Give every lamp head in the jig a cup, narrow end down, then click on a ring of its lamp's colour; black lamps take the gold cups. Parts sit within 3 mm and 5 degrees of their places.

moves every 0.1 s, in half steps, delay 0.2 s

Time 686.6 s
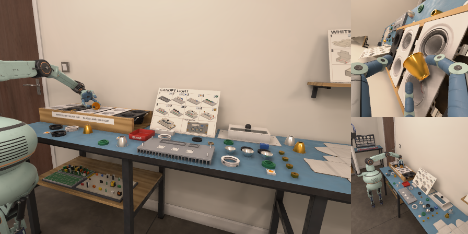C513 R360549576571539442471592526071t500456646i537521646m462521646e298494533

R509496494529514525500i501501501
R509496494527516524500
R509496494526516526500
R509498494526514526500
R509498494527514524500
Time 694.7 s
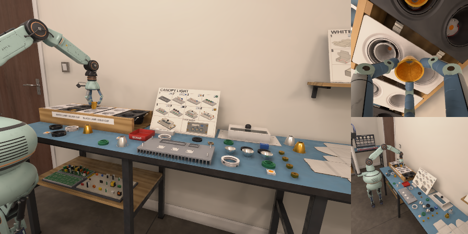C513 R360549574500600500531500595047t500469646i527516646m472516646e316447508

Rt500495500i504502500m496502500
hold
Rt500497500i502501500
Ri502501500
Rt500499500
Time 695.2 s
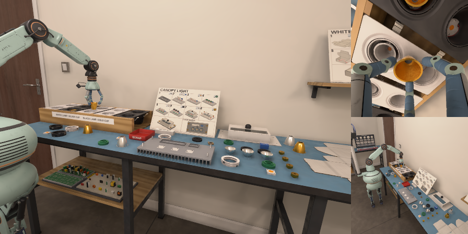C513 R360549574500600500531500595058t500463646i531518646m468519646e316447508

R500496500
R502490501
R501488503
R501490503
R500494500
hold
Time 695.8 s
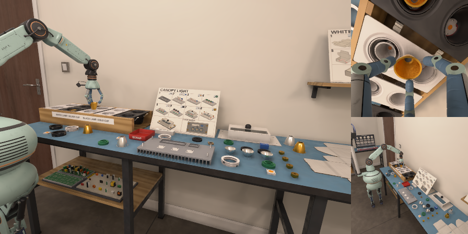C513 R360547574500600500531500595059t500462646i533519646m468519646e316447508

hold
Rt500506500i495498500m505497500
Rt500512500i490495500m510494500
Rt500512500i490495500m510494500
Rt500500499i500499500m501499500
Rt500505498i494496498m508495497
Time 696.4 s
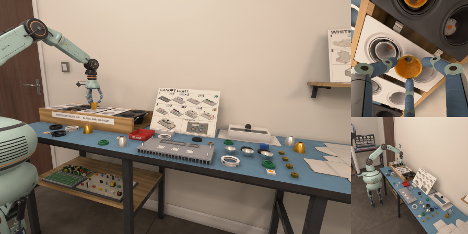C513 R360546574500600500531500595050t500468647i529517646m471517647e316446508

Rt500507498i491495497m509495497
hold
hold
hold
hold
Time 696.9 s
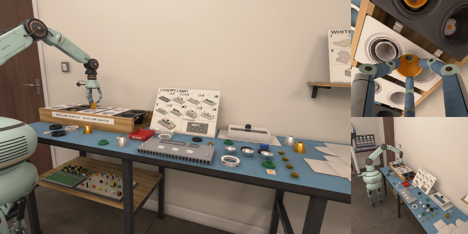C513 R360546574500600500531500595040t500472646i524515646m477514646e316446508

R502492501499498502500
R507480497
R525470487500494500500
R545470474500488500500
R569482460500486500500
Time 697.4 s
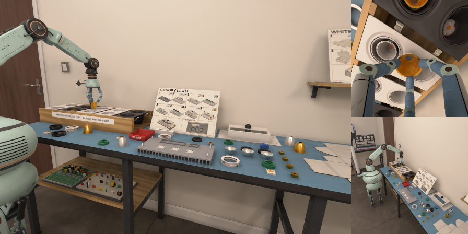C513 R360544574499600500530500595039t500472647i524515646m477514646e316446507

R586494452500484500500
R594502447500484500500
R595504446500484500500
R596504447501484498500t500505498i495496498m505496498
R596504447499484497500
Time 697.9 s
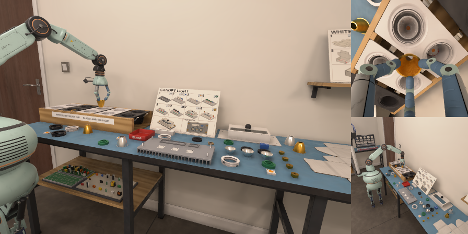C513 R379540563499600500517500599039t500473646i524515646m477514646e326445502

R595504446498484499500
R595506446500484500500i494496498m506496498
R595504448500484500500t500506498m507495497
R594504447501484498500t500507498i493495497
R590508450501486498500
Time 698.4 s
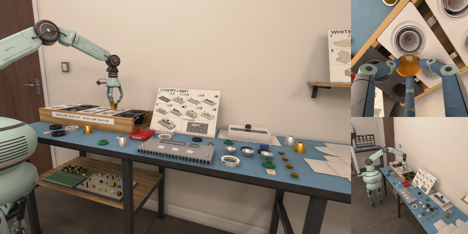C513 R406541547499600500501500600039t500473646i524514646m477514646e341452496

R581514453498488499500
R558530468498490499500
R535542482t500506499i494496498m506495498
R516538493501498498500t500504498i495497498m505496498
R506526499t500504498
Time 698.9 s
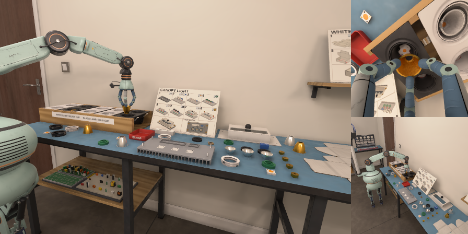C513 R428545535499600499489500599038t500473646i524514646m477514646e356465490

R500512500
Rt500505499i495496498
Ri494496498m506496498
Rt500506498i493495497m507495497
R500502500t500505498i495497498m505497498
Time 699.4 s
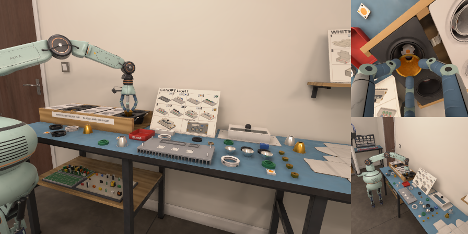C513 R430551534500600500488500599039t500472646i524514646m477514646e358468490

R499508497
R498516496
R499526494i495496498m505496498
R499534494i494496498m506495498
R499532497t500506498i493495497m507495497
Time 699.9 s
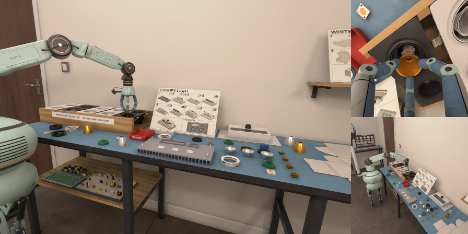C513 R430553533500600500488500599039t500473646i524514646m477514646e358468490

R498522499t500507498
Rt500505499i495497498m505496498
R500502500t500501500i499499500m500499500
Rt500498500i502501500m497501500
Rt500497500m496501500
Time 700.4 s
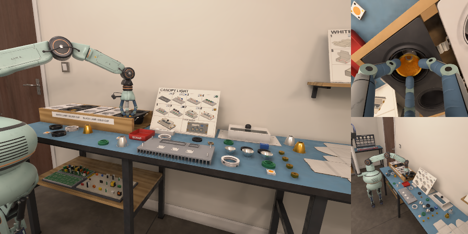C513 R430560532500600500488500599038t500472647i524514646m477514646e358469490

Ri503501500m496502500
Ri501500500
Rm497502501
R500498500m497502501
R500490500m496502501
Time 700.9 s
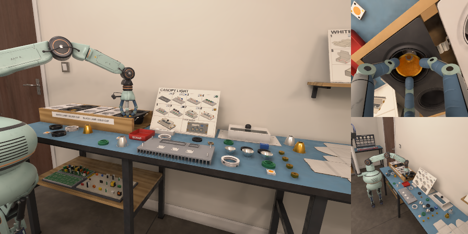C513 R430559532500600500488500599043t500470647i526515646m475514646e358470490

R500482500t500495500i505503501m491505501
R500474500i505503500m493504500
R500474500t500496500m497502500
R500482500m501500500
hold
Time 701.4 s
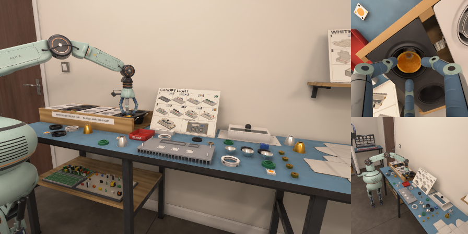C513 R430555532500600500488500599055t500465647i530517647m468519647e358468490

hold
hold
R500494504500496500500t500497500i503502501m497501500
R499484509501490498500
R498474518500480496500i502501500
R498466522500474496500t500499500
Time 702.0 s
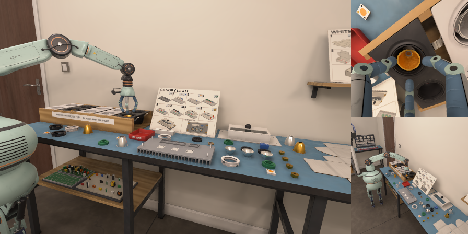C513 R430553533500600500486500599058t500463647i532519647m468519647e357467490

R496470521500476496500
R498478515502482497500
R500488507501490498500
hold
hold
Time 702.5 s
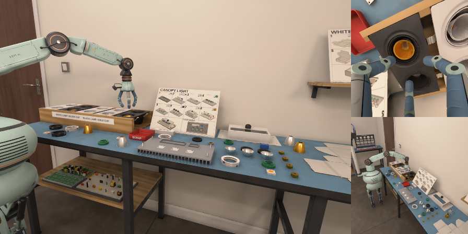C513 R429545538504600501467500594061t500461647i533519647m466519647e355465491

hold
B497500500
B493500500
B488500500
B483499500
B478499500
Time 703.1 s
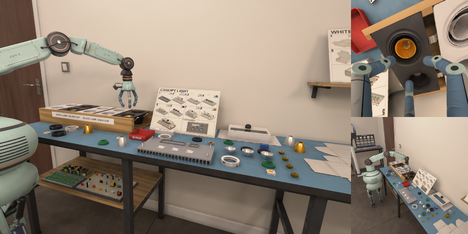C513 R431545537504600501466500594061t500461647i533519647m466519647e356465491

B474499500
B469500500
B465500500
B461499500
B457499500
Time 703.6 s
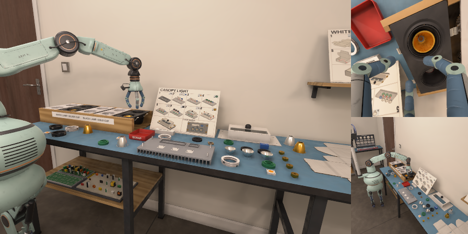C513 R444545533504600501466500594061t500461647i533519647m466519647e368465487

B454499500
R500500500 B449499500
B445498500
B442498500
B439499500
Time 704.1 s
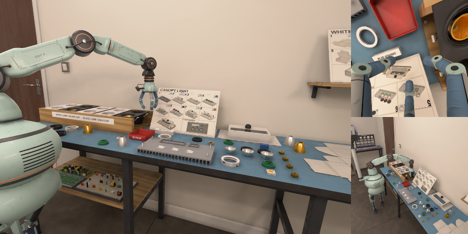C513 R468545524504600501466500594061t500461647i533519647m466519647e391465479

B437499500
B436498500
B432498500
B430498500
B428499500
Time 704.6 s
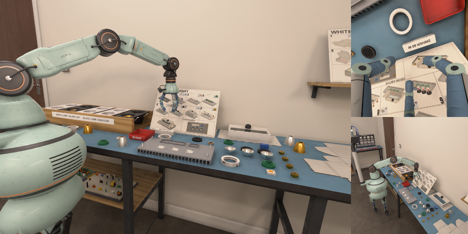C513 R501545513504600501466500594061t500461647i533519647m466519647e423465468

B427499500
B426498500
B427498500
B426498500
B426498500
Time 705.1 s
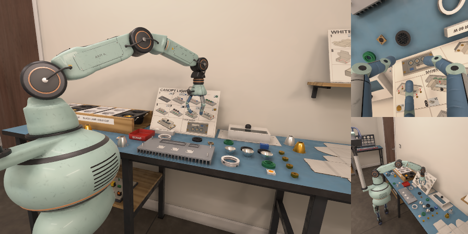C513 R539545499504600501467500594061t500461647i533519647m466519647e460465454

B426498499
B426499500
B428499500
B429498500
B432498500
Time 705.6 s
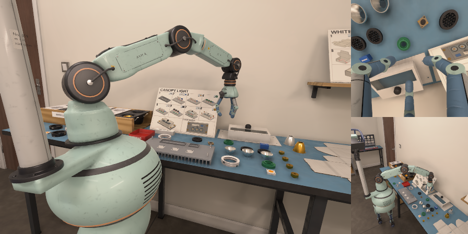C513 R577545486504600501467500594061t500461647i533519647m466519647e499465441

B433498500
B436499500
B438499500
B441499500
B443498500
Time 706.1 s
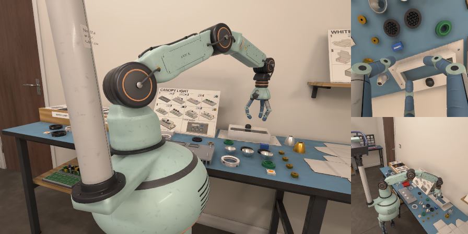C513 R612545473504600501467500594061t500461647i533519647m466519647e534465428

B447498500
B450499500
B453499500
B458499500
B463499500
